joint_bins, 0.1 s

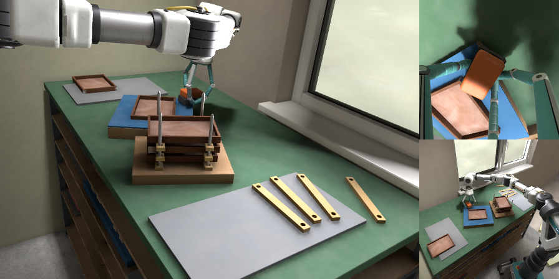R joints 80 69 -75 59 -88 88 -44, 576 -553 856, 3 12 -99, -83 -55 -9, 36, tips 0 -42 199, 6 15 194, -4 15 194. Torso joints 299. Base. Camera -606 -572 1290, 90 -4 -44, -1 -100 8

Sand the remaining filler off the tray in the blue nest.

127 130 128 129 127 128 128 30 128 128 128 128 128 128 128 128 128 128 128 128 128
